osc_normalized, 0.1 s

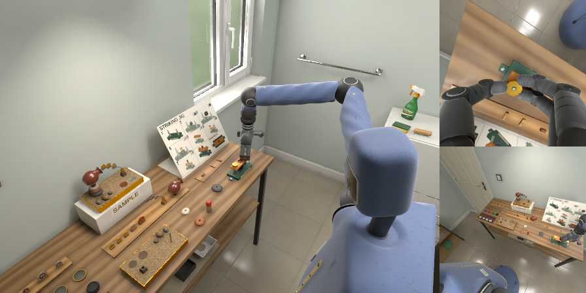R 679 -578 71, 0 1 -100, -41 91 0, 15, tips 0 -21 158, 15 16 159, -15 18 160. Base. Camera 120 515 995, 45 -68 -58, -83 -55 0

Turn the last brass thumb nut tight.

[-0.003, 0.002, 0.003, 0.012, 0.003, -0.280, 0.99, 0.000, 0.000, 0.000, 0.000, 0.000, 0.000, 0.000, 0.000, 0.000, 0.000, 0.000, 0.000]
